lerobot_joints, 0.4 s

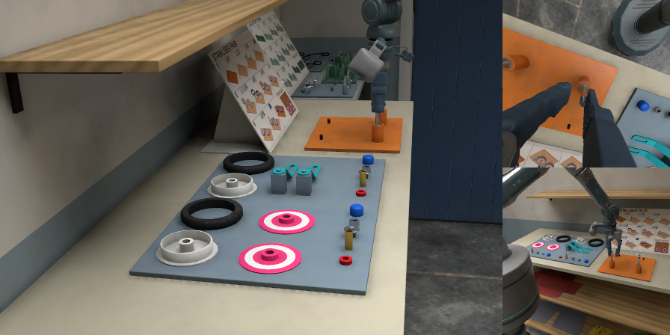R joints 63 53 93 2 34 -45, 307 -530 103, 2 1 -100, 33 94 1, 26. Torso joints 320. Base. Camera 818 1022 536, -10 -93 -34, -99 13 -5
{"j1.pos": 63.0, "j2.pos": 52.8, "j3.pos": 92.6, "j4.pos": 2.2, "j5.pos": 34.1, "j6.pos": -45.5, "grip.pos": 29, "t1.pos": 319.7, "forward.pos": 0.0, "left.pos": 0.0, "turn_left.pos": 0.0}

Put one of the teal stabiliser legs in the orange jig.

{"j1.pos": 57.7, "j2.pos": 47.8, "j3.pos": 96.6, "j4.pos": 1.8, "j5.pos": 34.8, "j6.pos": -26.4, "grip.pos": 43, "t1.pos": 319.8, "forward.pos": 0.1, "left.pos": 0.2, "turn_left.pos": 0.0}
